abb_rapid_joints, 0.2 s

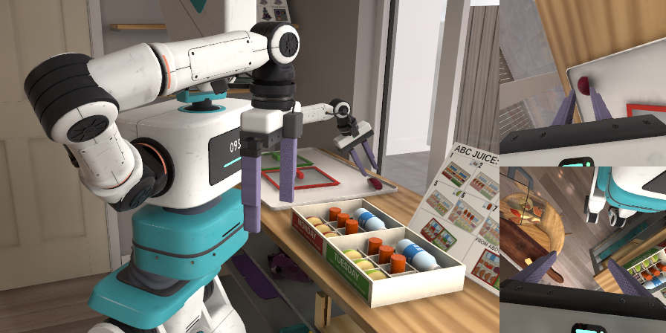R joints 146 48 -108 116 -46 98 -115, 316 -197 1098, 0 0 -100, 0 100 0, 128. L joints 117 117 -103 77 -104 68 -89, 260 814 875, 38 32 -87, -67 -55 -50, 35. Torso joints 298. Base. Camera 608 -877 1394, -42 86 -29, 90 44 0
T_ROB_R: MoveAbsJ [146.2,48.1,-107.7,116.0,-46.4,97.7,-114.9], vmax, fine, tool0;
T_ROB_R: g_MoveTo 128.0;
T_ROB_L: MoveAbsJ [116.8,116.5,-103.4,76.8,-104.4,67.9,-89.5], vmax, fine, tool0;
T_ROB_L: g_MoveTo 35.1;
Set_torso [298.2];
Set_base [0.0,0.0,0.0];

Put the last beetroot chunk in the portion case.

T_ROB_L: MoveAbsJ [116.9,116.2,-104.3,76.1,-104.1,67.1,-89.6], vmax, fine, tool0;
T_ROB_L: g_MoveTo 41.1;
Set_base [0.1,0.0,0.0];
